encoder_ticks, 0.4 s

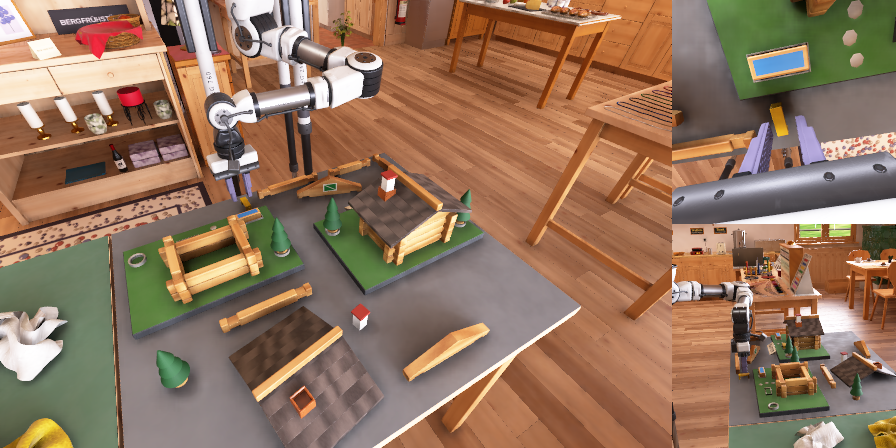R joints -42 83 99 129 101 88 -100, 578 -148 850, 0 0 -100, 20 -98 1, 30. Torso joints 664. Base. Camera 1313 -155 1372, -69 26 -67, 35 94 0
1574,2992,3170,3514,3199,3044,916,30,664,0,0,2048

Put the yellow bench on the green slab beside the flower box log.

1567,2988,3181,3523,3205,3043,908,30,664,0,0,2048
